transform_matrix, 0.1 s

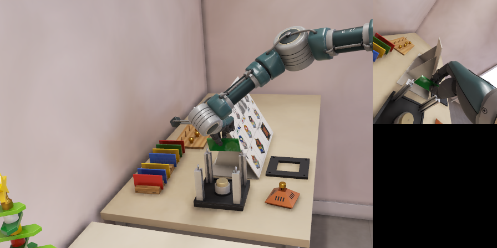R 329 -672 184, -33 -21 -92, -70 -60 39, 2, tips 15 37 124, 23 54 126, 6 55 125, -10 43 56, -22 42 51. Base. Camera 1003 311 714, -46 -81 -36, -85 52 -9
matrix: 0.628 -0.703 -0.335 0.329 -0.777 -0.595 -0.206 -0.672 -0.054 0.389 -0.919 0.184; gripper: 0.002; thumb: 0.015 0.037 0.124; index: 0.023 0.054 0.126; middle: 0.006 0.055 0.125; ring: -0.010 0.043 0.056; little: -0.022 0.042 0.051
base: 0.000 0.000 0.000

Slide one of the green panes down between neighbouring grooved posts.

matrix: 0.623 -0.704 -0.342 0.327 -0.780 -0.590 -0.207 -0.672 -0.056 0.396 -0.917 0.177; gripper: 0.000; thumb: 0.017 0.046 0.122; index: 0.023 0.049 0.124; middle: 0.006 0.051 0.123; ring: -0.010 0.044 0.056; little: -0.021 0.042 0.051
